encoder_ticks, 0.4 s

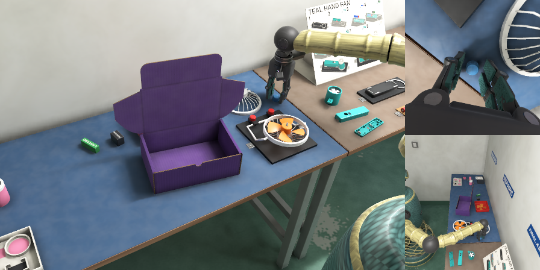R joints 115 42 59 83 110 81 -86, 855 -312 26, -1 0 -100, 87 50 -1, 41. Torso joints 404. Camera -84 554 905, 65 -38 -66, -48 -88 4
3360,2530,2725,2995,3302,2966,1073,41,404

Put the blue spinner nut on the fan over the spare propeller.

3360,2530,2725,2995,3302,2967,1073,18,404
